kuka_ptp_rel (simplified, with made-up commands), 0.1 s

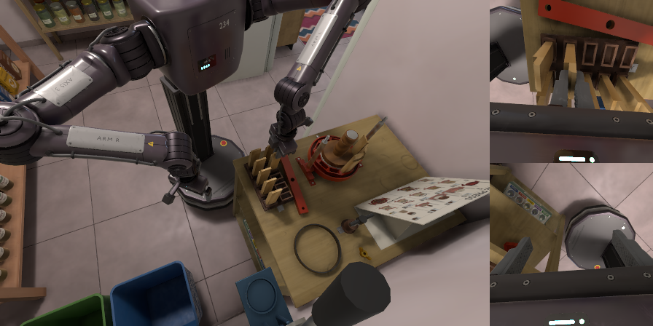R joints 109 69 -129 130 -69 -8 -149, 335 -274 877, 0 0 -100, -89 -45 0, 110. L joints 118 12 -130 108 -51 16 -108, 426 46 910, 0 0 -100, 94 -34 0, 8. Torso joints 734. Base. Camera 636 -368 1618, -32 36 -87, 67 74 6

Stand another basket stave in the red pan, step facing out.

R: PTP_REL {A1 -0.01, A2 -0.05, A3 0.01, A4 -0.03, A5 0.01, A6 0.02, A7 0.02}
L: PTP_REL {A1 1.05, A2 1.04, A3 0.91, A4 0.26, A5 -1.04, A6 1.25, A7 1.67}
L: GRIP(0.0)
